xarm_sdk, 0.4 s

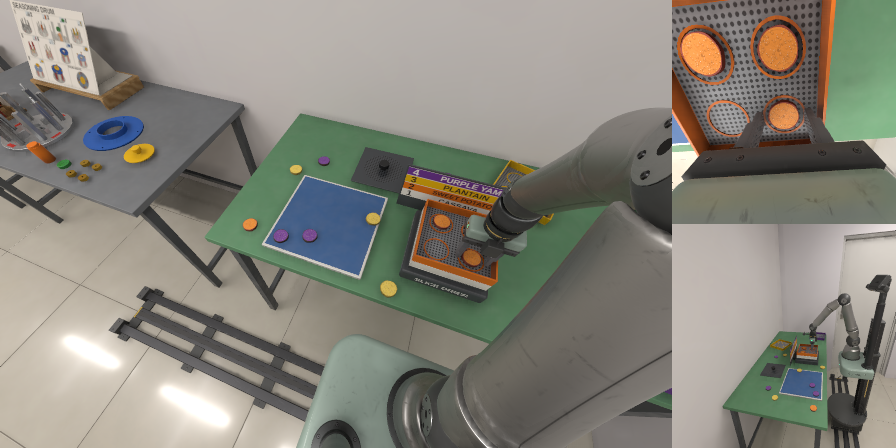R 398 -36 112, 0 0 -100, 0 -100 0, 58. Base. Camera -1 175 687, 53 20 -83, 36 -93 0
arm.set_servo_cartesian([398.1, -35.7, 111.9, -179.8, 0.2, 0.1])
arm.set_gripper_position(445)
base.move(0.0, 0.0, 0.0)

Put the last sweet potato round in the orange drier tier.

arm.set_servo_cartesian([396.2, -17.1, 151.3, -179.9, 0.1, 0.1])
base.move(0.0, -0.1, 0.0)
